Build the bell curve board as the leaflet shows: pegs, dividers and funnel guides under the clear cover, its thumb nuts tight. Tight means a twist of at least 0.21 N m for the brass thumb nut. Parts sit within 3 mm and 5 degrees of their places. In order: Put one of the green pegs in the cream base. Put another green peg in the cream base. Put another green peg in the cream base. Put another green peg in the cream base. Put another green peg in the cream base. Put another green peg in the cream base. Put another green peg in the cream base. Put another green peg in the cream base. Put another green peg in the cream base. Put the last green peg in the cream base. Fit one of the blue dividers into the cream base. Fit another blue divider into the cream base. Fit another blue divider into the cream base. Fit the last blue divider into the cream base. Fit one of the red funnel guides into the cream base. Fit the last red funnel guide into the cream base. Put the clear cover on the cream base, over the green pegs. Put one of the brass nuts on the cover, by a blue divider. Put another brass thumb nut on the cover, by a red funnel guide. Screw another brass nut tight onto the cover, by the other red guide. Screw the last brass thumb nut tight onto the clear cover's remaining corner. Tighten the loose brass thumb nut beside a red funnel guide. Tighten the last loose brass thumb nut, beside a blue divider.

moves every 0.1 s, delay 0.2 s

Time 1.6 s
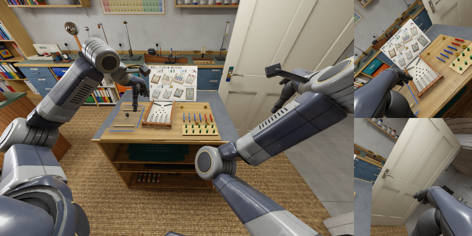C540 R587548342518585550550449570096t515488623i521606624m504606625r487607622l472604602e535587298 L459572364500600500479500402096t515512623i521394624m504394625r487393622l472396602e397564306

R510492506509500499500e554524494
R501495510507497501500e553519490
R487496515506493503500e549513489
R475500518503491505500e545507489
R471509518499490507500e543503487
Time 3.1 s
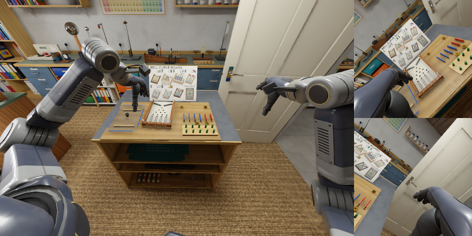C540 R584567352509593537505463593096t515488623i521606624m504606625r487607622l472604602e609590269 L459572364500600500479500402096t515512623i521394624m504394625r487393622l472396602e397564306

R520528477487490498500e522488466
R519526477488492500500e518489468
R518524477490493502500e515490469
R516521477491494503500e512491470
R514517478492496503500e509491475
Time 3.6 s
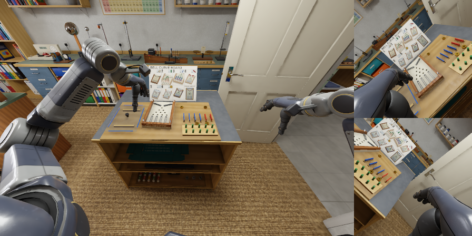C540 R595583340509599515485487598096t515488623i521606624m504606625r487607622l472604602e620584250 L459572364500600500479500402096t515512623i521394624m504394625r487393622l472396602e397564306

R512514480493497503500e507492478
R510512483495497503500e505494481
R508509486496498503500e504494484
R505507489497499503500e502497490
R503504492498500502500e501499494
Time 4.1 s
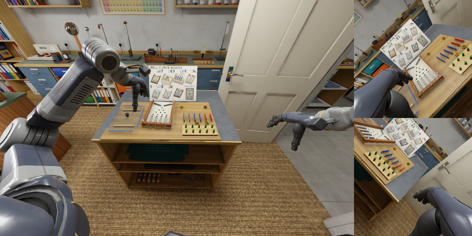C540 R602592330502600503478498598096t515488623i521606624m504606625r487607622l472604602e624581238 L459572364500600500479500402096t515512623i521394624m504394625r487393622l472396602e397564306

R501502495499500501500e501498497
hold
hold
hold
hold
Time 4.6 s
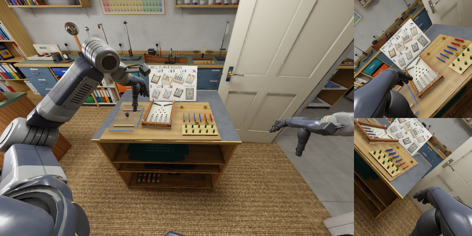C540 R603593327500600500478500598096t515488623i521606624m504606625r487607622l472604602e625580236 L459572364500600500479500402096t515512623i521394624m504394625r487393622l472396602e397564306

hold
hold
R499499498
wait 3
B503501501
B510505504
B519509508
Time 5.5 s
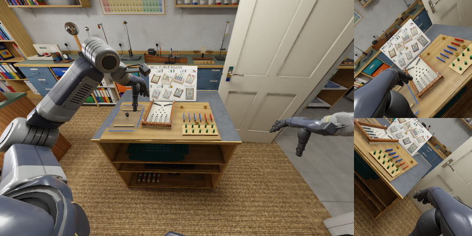C540 R603593327500600500478500598096t515488623i521606624m504606625r487607622l472604602e624580236 L459571364500600500479500402096t515512623i521394624m504394625r487393622l472396602e397564306

B528514512
B536518515
B543521518
B548523520
B551525522
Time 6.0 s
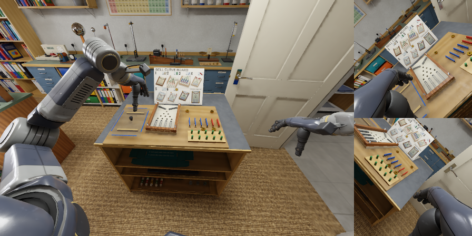C540 R603593327500600500478500598096t515488623i521606624m504606625r487607622l472604602e624580237 L459572365500600500479500402096t515512623i521394624m504394625r487393622l472396602e397564306

B553527522
B554527523
B554526523
B551525522
B547523519
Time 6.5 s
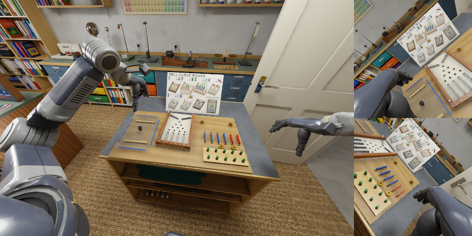C540 R603593327500600500478500598096t515488623i521606624m504606625r487607622l472604602e625580236 L459572364500600500479500402096t515512623i521394624m504394625r487393622l472396602e397564306

B542520517
B535517515
B527513512
B518509508
B509505504
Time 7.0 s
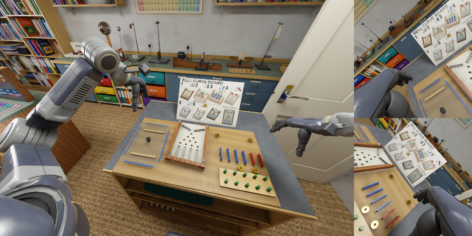C540 R603593326500600500478500598096t515488623i521606624m504606625r487607622l472604602e625580234 L459572364500600499479500402096t515512623i521394624m504394625r487393622l472396602e397564304

hold
hold
hold
hold
hold
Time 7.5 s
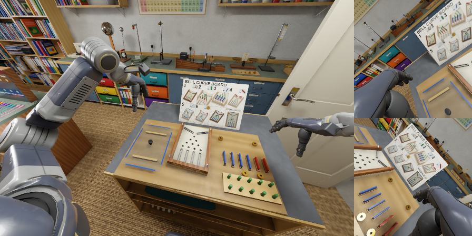C540 R603593327500600500478500598096t515488623i521606624m504606625r487607622l472604602e624580236 L459571364500600500479500402096t515512623i521394624m504394625r487393622l472396602e397564306

hold
hold
hold
hold
hold
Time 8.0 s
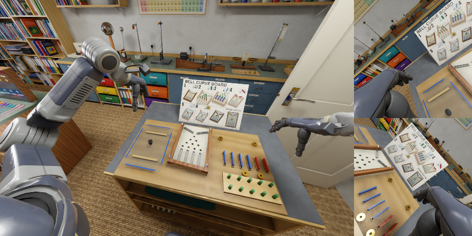C540 R603593327500600500478500598096t515488623i521606624m504606625r487607622l472604602e625580236 L459572364500600500479500402096t515512623i521394624m504394625r487393622l472396602e397564306

R499503500 L500503500
R499509500e500509501 L500510499e501510501
R500517499e500517501 L499517499e501518501
R500521498e500522501 L499521499e500522500
R500520499e500521501 L499520499e501521501
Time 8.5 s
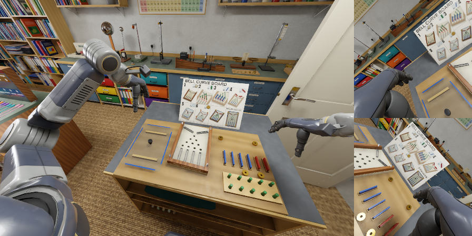C540 R603594327500600500478500598096t515488623i521606624m504606625r487607622l472604602e625580236 L459572364500600500479500402096t515512623i521394624m504394625r487393622l472396602e397565306

R499515499e500517502 L500516498e501517501
R499507499e500509502 L500508499e501509501
hold
hold
hold
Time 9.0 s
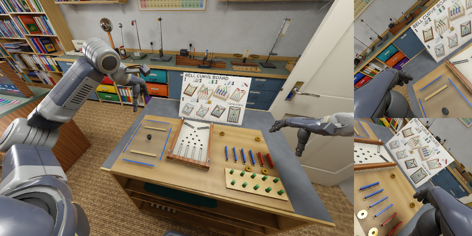C540 R603593327500600500478500598096t515488623i521606624m504606625r487607622l472604602e624580236 L459572364500600500479500402096t515512623i521394624m504394625r487393622l472396602e397564306

hold
R500500499
hold
Ri501500500m501500500r500484501l500495502 L499499498
Ri502500500r500456492l502471507
Ri502500500m502500500r502438465l506442491
Rr503453448l507442463
Rr502479458l505468455
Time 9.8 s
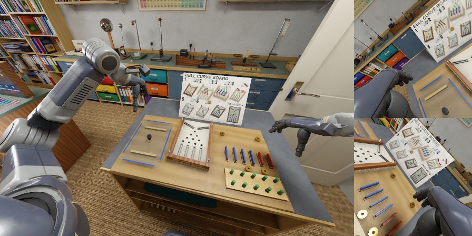C540 R603594327500600500478500598096t515488623i522605624m505606625r487574619l473585608e624580236 L459572364500600500479500402096t515512623i521394624m504394625r487393622l472396602e397564306

Rl501493470
Rl500501487
R499500499t500502501i501496501m500498500r500501496 Lt500498501i500502501m500502500r500503500l500502501
R494502497500498500500t500511501i501486501m500489500 L497505501500502500500t500490501i500510501m500511500r500511500l500508504
R488505495500496500500t500511501i500486501m500488500 L493512503500505500500t500489501i500511501m500512500r500512500l500508504
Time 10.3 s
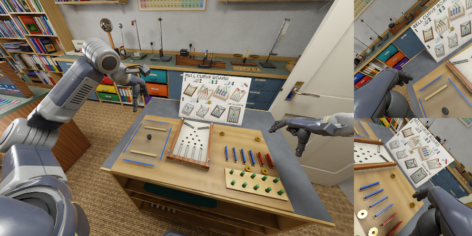C540 R603594327500600500478500598096t515488623i523605624m506606625r490539569l479539562e624580236 L459572364500600500479500402096t515512623i521394624m504394625r487393622l472396602e397564306

R478510493501493500500t500513501i500489500m500488500 L488523506500509500500t500487500i500512500m500512500r500512500
R469515490502489501500t500512500i500489500m500488500 L483532509500514500500t500488500i500511500m500512500r500512500l501506503
R462519487501486501500t500512500i500489500m500488500 L479539511500517500500t500487500i500512500m500512500r500512500l501512503
R457522486501485501500t500511500i500489500m500488500e494519497 L478542511501517500500t500486500i500512500m500512500r500512500l500518502e493532482
R455525486502484501500t500511500i500488500m500488500e493519497 L480539510501516500500t500488500i500511500m500512500r500512500l500514501e496526485
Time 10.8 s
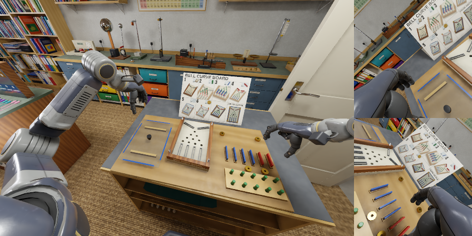C540 R592599324499600502465498594066t515506625i524585626m506588625r490540566l479539560e622587234 L453584368500600499463499407067t515494624i521412626m504412625r488412622l472406607e394577300

R456526485502484501500t500510500i500488500m500488500 L483532509500514500500t500495500i500502500m500501500r500505500l500504500e499520490
R458526485501485501500t500509500i500494500m500488500 L488523506500510500500t500502500i500502500m500501500l500501500e501514494
R460526486501486501500t500510500i500494500m500495500 L492515504501506500500t500501500i500502500m500501500r500502500l500502500e501509496
R466525488501488501500t500503500m500495500 L496508501501503500500t501486498i500510499m500507499
R474523491501491501500t500504500 Lt500496500i500503500m500504500
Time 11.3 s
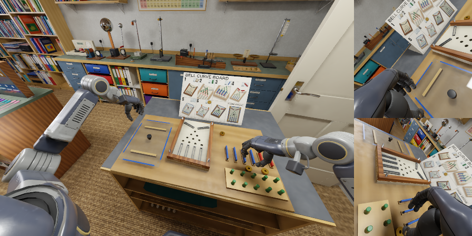C540 R569613316497600504440496580033t515521625i524570626m506569625r490540566l479539560e618598233 L445601373500600500441500419047t515484624i521423626m504421625r488423622l473422609e393586295

R485519494501494501500t500504499i500497499m500497499r500500499l500500499 Lt500489498i500507499m500504499
R494515497t500502500i500500499m500499500 L501498499500500500500t499505500i500497500m500500501
R499509498t500501500i500501500 Lm500499500
Lt500506501
L500500499
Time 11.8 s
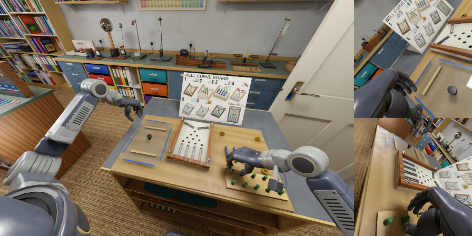C540 R559624313496600505431494572024t515527624i524565625m506566625r490540566l478539559e614605231 L444602374500600500440500420033t515476623i521429625m504427625r488426622l472424609e393587295

hold
hold
L500499499
hold
R501500499 L500498498
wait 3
R499503500t500505500i500494500m500495500
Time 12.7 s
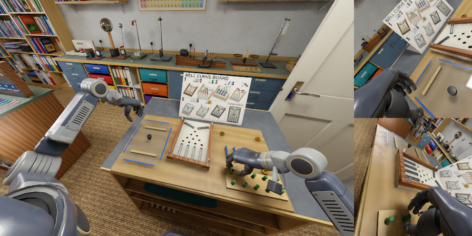C540 R559624313496600505431494572024t515527624i524567626m506566625r490540566l478539559e613605231 L444602373500600500440500420039t515480624i521426625m504426625r488426622l472424609e393587295

R499507500
R500508500t500505500i500494500m500495500
R501506499t500505500i500494500m500494500
R500504499t500505500i500494500m500495500
Rt500505500i500494500m500494500
Rt500505500i500494500m500494500
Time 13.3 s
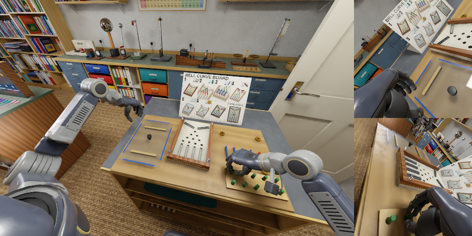C540 R559627314496600505431494572010t515534625i524558626m506558626r490540566l478539559e612607230 L444602373500600500440500420039t515480624i521426625m504426625r488426622l472424609e393587295

Rt500502499i499498499m500499499
Rt500507498i499497498m500498498r500500499
R500499499t501511496i498496498m500496497r500500497l501501498
R500492499t501512496i499495498m500495497
R499484500i499494498r500500497l501501497
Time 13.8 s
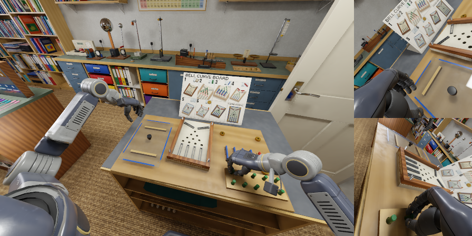C540 R559627314496600505431494572004t515536625i524555626m506556625r490540565l478539559e612607230 L444602373500600500440500420039t515480624i521426625m504426625r488426622l472424609e393587295

R493480508r500500497
R486479518l500500498 L500499499
R478481528r500500497l500500498e505480547
R472483536e500478554
R469485539500500500500t501509497r500501497l500501498
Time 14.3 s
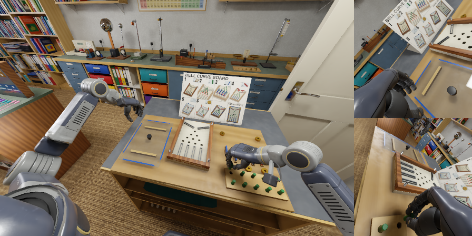C540 R554619319496600504431494572002t516538624i524554625m506556625r490540561l479540555e615600244 L444602373500600500440500420039t515480624i521426625m504426625r488426622l472424609e393587295

R468489540
R468495540r500501498l500501498
R470501538
R476510530
R483516522r500501499l500501499e486500517
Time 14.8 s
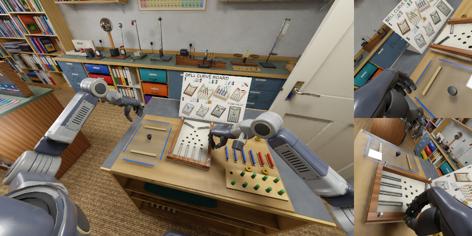C540 R537613341496600503430495572002t516538624i524554625m506556625r490541557l478541552e607591271 L444602373500600500440500420039t515480624i521426625m504426625r488426622l472424609e393587294

R492518511
R499515503
R501508499r499501499
R501502499
hold
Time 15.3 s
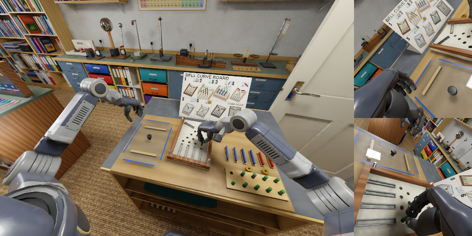C540 R531621349496600504430494572002t516538624i524554625m506556625r490542556l478542551e603593275 L444602373500600500440500420039t515480624i521426625m504426625r488426622l472424609e393587294

hold
hold
R501501498499500499500
R501502497498500497500
R501503499498500498500
R500504501
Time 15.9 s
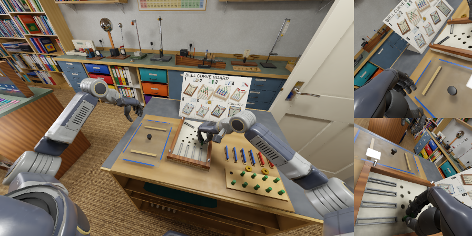C540 R531622349498600502430497572002t516538624i524554625m506556625r490542556l478542551e603592276 L444602373500600500440500420039t515480624i521426625m504426625r488426622l472424609e393587294

R500504500
R501504499
R501504498
R501505498
R501505499
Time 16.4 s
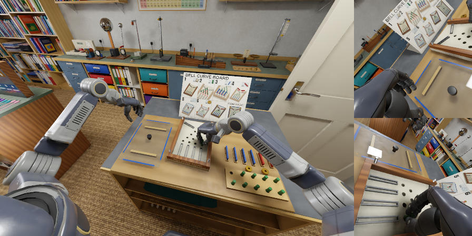C540 R531624349498600502430498572002t516538624i524554625m506556625r490542556l478542551e602593276 L444602373500600500440500420039t515480624i521426625m504426625r488426622l472424609e393587294

R501504499
R500502499
hold
hold
hold
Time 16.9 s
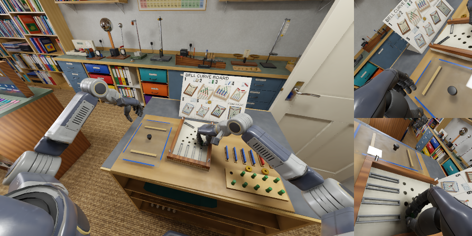C540 R531626349498600502430498572002t516538624i524554625m506556625r490542556l478542551e602594275 L444602373500600500440500420039t515480624i521426625m504426625r488426622l472424609e393587294

Rt500505499i499497499m500497499
Rt500501500i500499500m500499500
Rt500499500i500502500m500502500
Rt500498500i500503500m500503500
Rt500496500i500504500m500504500
Rt500492500i501511500m500508500r500499502l500499501
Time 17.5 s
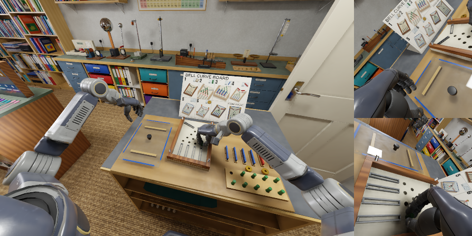C540 R531626349498600502430498572007t516536624i525556626m506558625r490542556l478542551e602594275 L444602373500600500440500420039t515480624i521426625m504426625r488426622l472424609e393587294

Ri499509500r500498506l501498505
Rr500499505l500499503
Rl501498505
Rr500500502l501499504
R501495499
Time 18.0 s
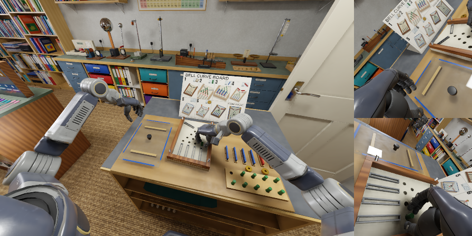C540 R531626349498600502430498572023t515528624i524566626m506566625r490541561l478540555e602594275 L444602373500600500440500420039t515480624i521426625m504426625r488426622l472424609e393587294

R501489498r500500502
R503484494r500500502l500500502
R507483486r500500502l500500501
R513484476r500500502e515497485
R519487465e520501474
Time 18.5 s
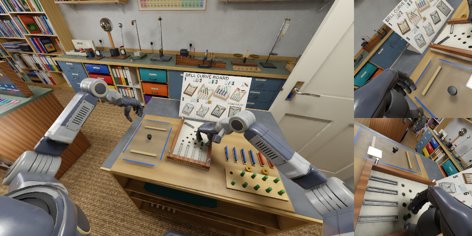C540 R533620347498600502430497572023t515528624i524567626m506566625r490541564l478539559e604592274 L444602373500600500440500420039t515480624i521426625m504426625r488426622l472424609e393587294

R522491458501500501500e520506465
R523495455r500499501
R524498454
R524500455500499501500
R524502456
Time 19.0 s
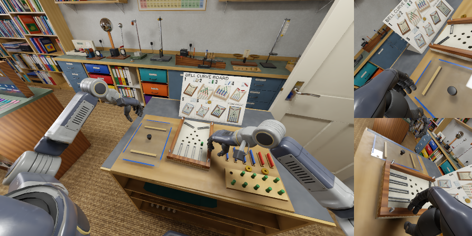C540 R544616326497600504431495572023t515528624i524567626m506566625r490540566l478539559e614596255 L444602373500600500440500420039t515480624i521426625m504426625r488426622l472424609e393587294

R523505457500500500500e504512447
R520508461500500500500e499511449
R516512468e493512456
R511513479e492511468
R505513490e493508483
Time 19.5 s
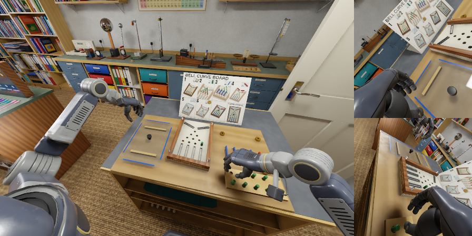C540 R555619305496600505431494572023t515528624i524567626m506566625r490540566l478539559e614604227 L444602373500600500440500420039t515480624i521426625m504426625r488426622l472424609e393587295

R501510496e496505493
hold
hold
hold
hold
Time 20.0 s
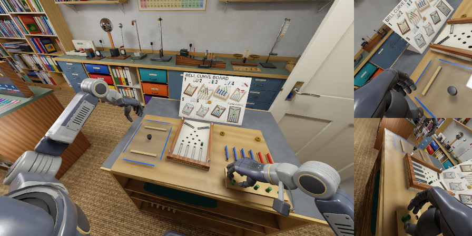C540 R556623302496600504430494572023t515528624i524567626m506566625r490540566l478539559e612606222 L444602373500600500440500420039t515480624i521426625m504426625r488426622l472424609e393587295

R500504499t500505500i500494500m500495500
R500508499
R500508499t499505500i500494500m500495500
R500507499t499505500i500494500m500494500
R501504499t500504500i500494500m500495500
Rt500505500i500493500m500494500
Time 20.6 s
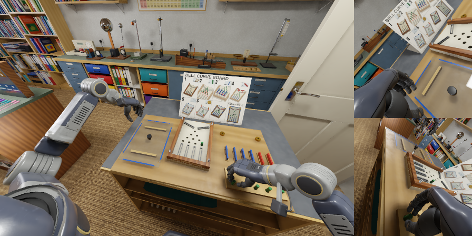C540 R556626302496600504430494572013t515533624i524560626m506561626r490540566l478539559e610608220 L444602373500600500440500420039t515480624i521426625m504426625r488426622l472424609e393587295

R500500499t500505500i500493500m500494500
Rt500503499i499497499m500498499
Rt501507497i499496498m500497498r500501498l501500499
R500499499t502512495i498496497m499496496r500500497l501500497
R500493499i499495497
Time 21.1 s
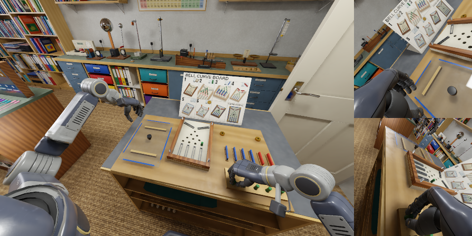C540 R556627302496600504430494572005t515535625i524554626m506555626r490540566l478539559e610608220 L444602373500600500440500420039t515480624i521426625m504426625r488426622l472424609e393587295

R499486500r500500497l501500497
R496481507t501510497i498494498m500494498r500500497
R492480516l500500498
R487481527r500500497l500500498
R482483536e508482552
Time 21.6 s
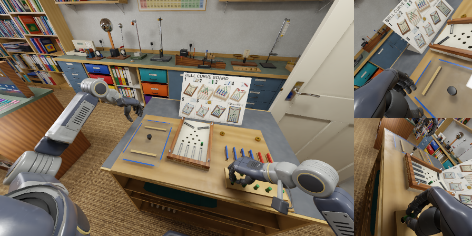C540 R555621305496600504430494572002t515538624i524555625m506556625r490540561l479539555e614604229 L444602373500600500440500420039t515480624i521426625m504426625r488426622l472424609e393587295

R479485541501500501500t500510497r500501497l500501498e503481554
R478488542e496483552
R478491543e491484549
R478493543r500501498l500501498
R479496544
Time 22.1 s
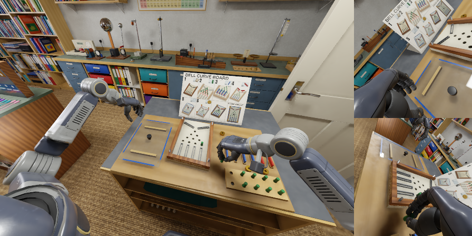C540 R545613325496600504430494571002t515538624i523554626m506556625r490541558l478540553e614594257 L444602373500600500440500420039t515480624i521426625m504426625r488426622l472424609e393587294

R479499543
R479504542i499494498r500502499l500501500
R481508539
R486514531e482497521
R491518521
